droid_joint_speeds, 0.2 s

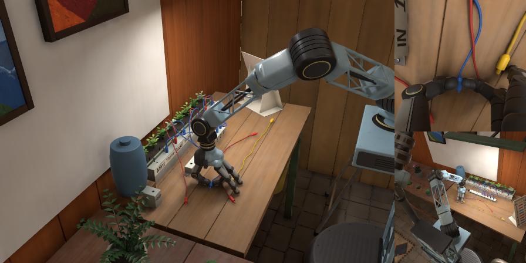R joints -54 58 -38 94 47 50 162, 664 344 804, -9 1 -100, -97 -21 8, 4, tips 0 -16 157, 30 109 169, 0 12 159, -30 105 171. Torso joints 509. Base. Camera 168 1403 1750, 40 -76 -51, -90 -44 -3

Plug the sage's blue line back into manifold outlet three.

[0.00, -0.02, -0.01, 0.00, -0.02, 0.02, 0.01, 1.00, 0.000, 0.000, 0.000, 0.000, 0.000, 0.000, 0.000, 0.000, 0.000, 0.000, -0.013, 0.005, 0.000, 0.000, 0.000, 0.00]
